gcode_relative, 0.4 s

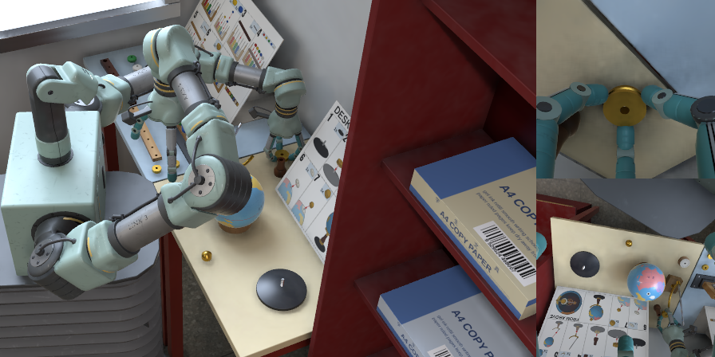R 251 7 427, 0 0 -100, 0 100 0, 142, tips 0 -82 147, 71 41 147, -71 41 147. L 555 415 16, 0 0 -100, -9 100 0, 37, tips 0 25 147, 23 -13 147, -25 -14 147. Base. Camera 243 -1192 1533, 12 70 -70, 99 -11 7

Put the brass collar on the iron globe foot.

T2 G91 G1 X0.0 Y0.0 Z0.0 A0.0 B0.0 C0.0 S19.8
T2 M100 (thumb) 0.0 -6.2 -2.4
T2 M100 (index) -7.3 5.1 -3.9
T2 M100 (middle) 8.7 4.9 -3.2
